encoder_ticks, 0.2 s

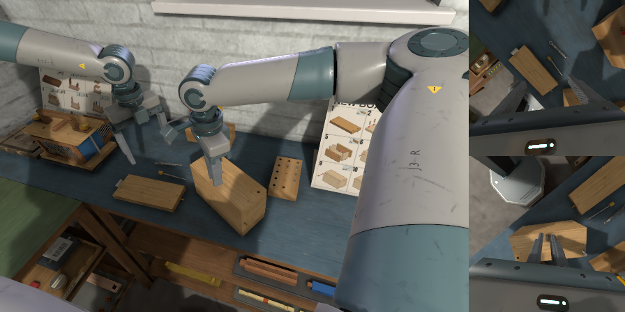R joints 106 14 -101 111 102 -79 -40, 490 19 163, 0 0 -100, 71 70 0, 19. L joints 122 43 -126 116 -74 70 -57, 539 247 167, 0 0 -100, 87 -50 -1, 109. Torso joints 712. Base. Camera 131 -166 636, 67 24 -70, 30 -95 -4
3248,2211,903,3315,3206,1154,1593,19,3438,2540,619,3367,1208,2843,1396,109,712,0,0,2048

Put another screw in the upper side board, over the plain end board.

3252,2212,906,3314,3210,1151,1591,19,3438,2540,619,3368,1208,2843,1396,109,712,0,0,2048
